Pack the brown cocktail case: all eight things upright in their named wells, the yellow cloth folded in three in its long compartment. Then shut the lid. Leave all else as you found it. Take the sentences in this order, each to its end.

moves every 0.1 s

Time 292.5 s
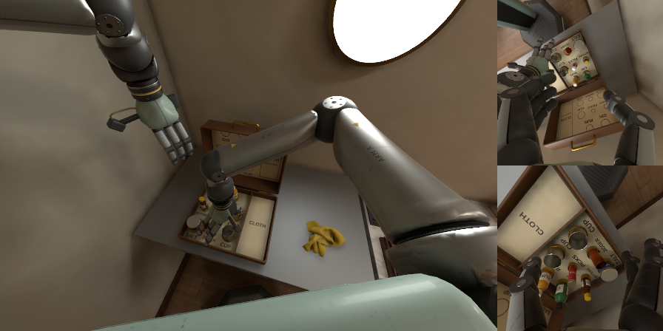C548 R482653315498600499423497437126t500426646i523597634m500573647r477596634e550553329 L450579337500600500431500573073t500546645i523456646m500455647r477456646e405494277 E492548

Rt500497499i500507494
Rr500505496 B499500499
B493496489
B482490472
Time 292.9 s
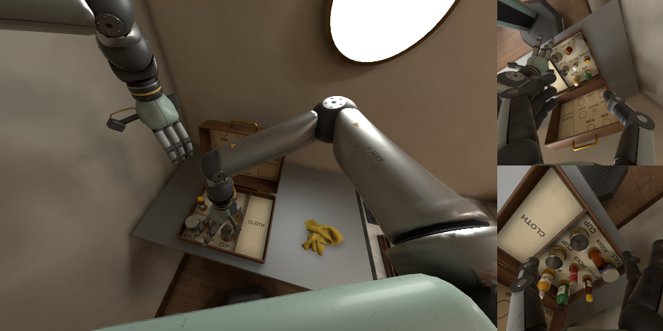C548 R483653314498600498423498437126t500424645i523602629m500574647r477601631e550553329 L451580337501600499431501573073t500546645i523456646m500455647r477456646e405494276 E492548

R504498497500500500500r500502498 B470485455
B463483445
B462482443
B468484452
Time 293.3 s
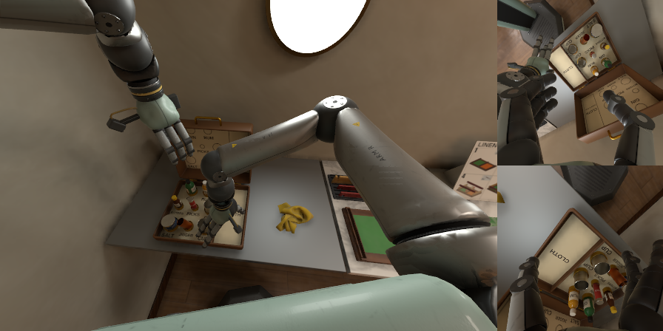C548 R482653315497600499423497437126t500424645i523602629m500574647r477601631e545553332 L450579337499600500432500573073t500546645i523456646m500455647r477456646e400494277 E492548

R496501501 B478489468
B491496487
hold
hold
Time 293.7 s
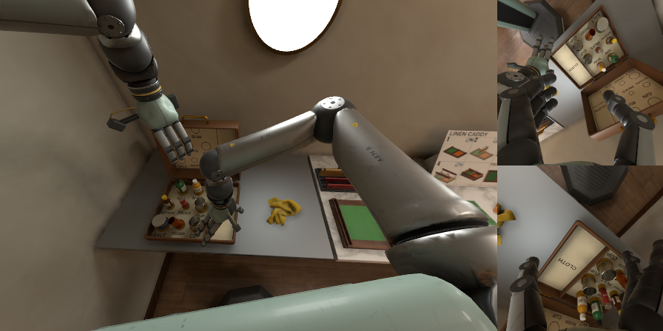C548 R482653316498600498423497437126t500424645i523602629m500574647r477601631e549553329 L450580338500600500431500573073t500546645i523456646m500455647r477456646e405495278 E492548

hold
hold
hold
hold
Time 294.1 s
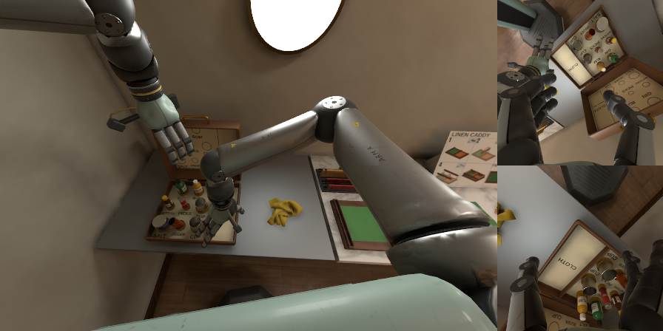C548 R483653315498600499423497437126t500424645i523602629m500574647r477601630e549553329 L450579337500600500431500573073t500546645i523456646m500455647r477456646e404494277 E492548

hold
hold
hold
Li500499500r500499500
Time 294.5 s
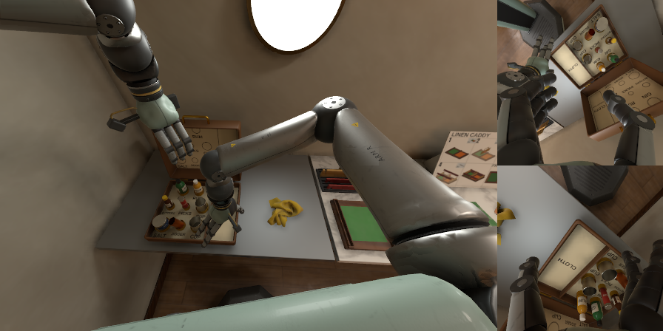C548 R483653315498600498423497437126t500424645i523602629m500574647r477601630e550553329 L450580337500600500431500573073t500546645i523456646m500455647r477456646e405494277 E492548

Lt500505501i500489501m500495501r500489501
Lt500512503i500471498m500485502r500470498
Lt500524501i500461494m500476501r500458493
Lt500523500i500460487m500477499r500461488
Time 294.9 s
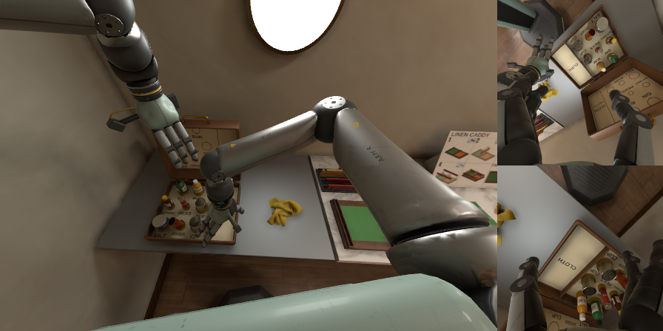C548 R482653315498600499423497437126t500424645i523602629m500574647r477601630e549553329 L450579337500600500431500573108t500562647i523423644m500436649r477420644e404494277 E492548

Li500472486m500485498r500474487
Lt500509498i500483489r500487491
Lt500505498i500490493r500490492
Li500494495r500490492
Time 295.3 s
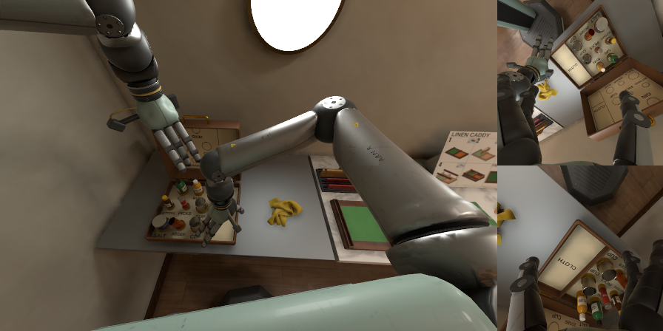C548 R483653315498600498423497437126t500424645i523602629m500574647r477601630e549553329 L450580337500600500431500573126t500574645i523398630m500426647r477408637e405494277 E492548

L500500497t500500499m500502500r500488490
L493507495501503499500t500495500m500505500r500489492
L484517492501506498500t500492500m500508500
L474526490502508497500t500490500m500510500
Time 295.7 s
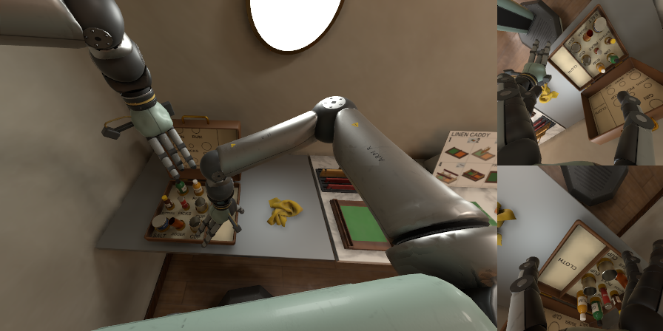C548 R482653315498600499423497437126t500424645i523602629m500574647r477602630e549553329 L446583336501600501434500575120t500570645i523401633m500432647r477398630e400497276 E492548

L467532489503509496500t500490500m500510500
L465536489503509496500t500491500m500510500
L467537489503509496500m500510499e463533488
L471539490503510496500t500494499m500510499e465537489
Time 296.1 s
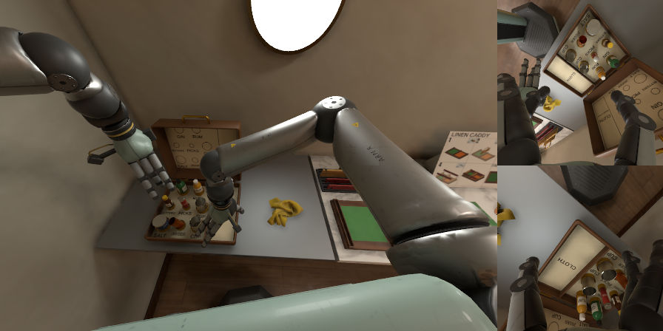C548 R483653315498600499423497437126t500424645i523602629m500574647r477602630e550553329 L430601332508600505447501585095t500559646i523401633m500446647r477397629e384508270 E492548

L474542491503510497500t500494500m500510500e467542490
L478545492503510497500t500493499m500511500e471545492
L482546493503510496500t500492500m500512500e477542492
L486548494502510496500t500491500m500510500e482540494
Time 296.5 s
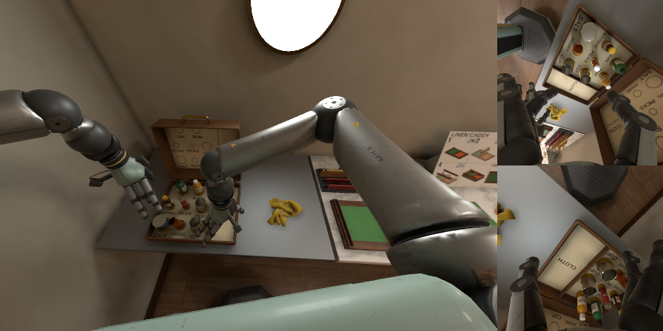C548 R483653315498600499423497437126t500424645i523602629m500574647r477602630e550553329 L421621329515599506461500592074t500551645i523401633m500459646r477397629e371526265 E492548

L490548495502509496500t500491500m500505500e487538497
L494549495502509496500t500491500m500503500e492532500
L497549496502509496500t500492500m500502500e495531502
L498550496502509496500t500497500m500501500e497530503
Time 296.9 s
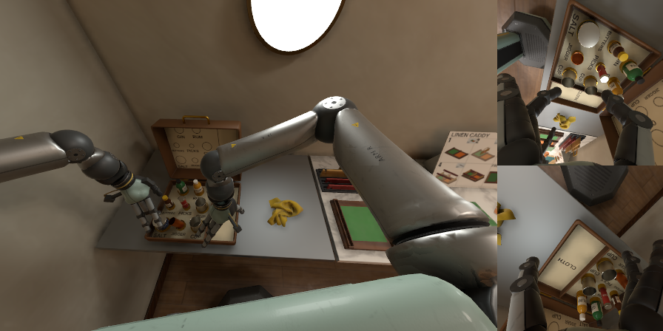C548 R483653315498600499423497437126t500424645i523602629m500574647r477602630e550553329 L418643327522597505474501597061t500542645i523401633m500463647r477397629e367541264 E492548

L498549496502508496500t500494499i500497498m500515497r500502502
L499544497502507496500t500499500i500496496m500501500r500501500
L499536498501507497500t500496500
L499527498501505498500r500499499e502519505
